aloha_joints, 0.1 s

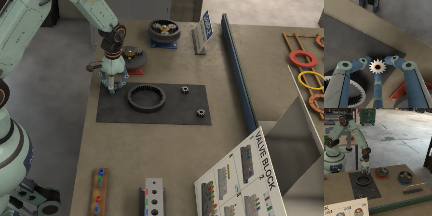R joints -32 28 112 -8 34 -38, 371 243 879, 0 0 -100, 23 97 0, 36, tips 0 -27 147, 23 13 147, -22 13 147. Torso joints 269. Base. Camera 265 -963 1893, 18 71 -68, 98 -19 7
[-0.557, 0.487, 1.951, -0.143, 0.587, -0.672, 0.26, 0.000, -0.027, 0.147, 0.023, 0.013, 0.147, -0.022, 0.013, 0.147, 0.269, 0.000, 0.000, 0.000]

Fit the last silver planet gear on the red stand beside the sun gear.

[-0.557, 0.487, 1.951, -0.143, 0.587, -0.672, 0.13, 0.000, -0.008, 0.139, 0.002, 0.001, 0.135, -0.001, 0.001, 0.135, 0.269, 0.000, 0.000, 0.000]
